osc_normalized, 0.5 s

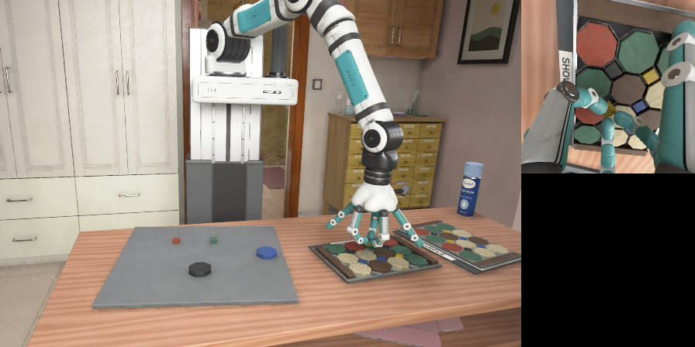R 557 321 33, 0 0 -100, 85 -53 0, 15, tips 0 -15 132, 106 -34 135, 9 13 133, -10 12 133, -106 -34 135. Base. Camera 1347 -52 412, -96 13 -26, 13 99 4

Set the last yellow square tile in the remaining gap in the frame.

[-0.005, 0.005, -0.060, -0.001, 0.001, -0.007, 0.86, 0.000, 0.000, 0.000, 0.000, 0.000, 0.000, 0.000, 0.000, 0.000, 0.000, 0.000, 0.000, 0.000, 0.000, 0.000, 0.000, 0.000, 0.000]
